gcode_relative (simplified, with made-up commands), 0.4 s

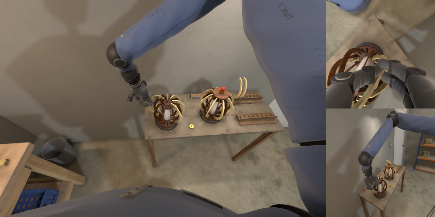R 630 176 233, 15 -17 -97, 53 85 -7, 0, tips 0 -8 175, 15 3 175, -15 9 178. Base. Head 8 53. Camera 132 10 865, 60 8 -80, 14 -99 0

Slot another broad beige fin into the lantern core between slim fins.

G91 G1 X5.4 Y-12.9 Z-26.8 A0.2 B-0.1 C-1.8 S0.0
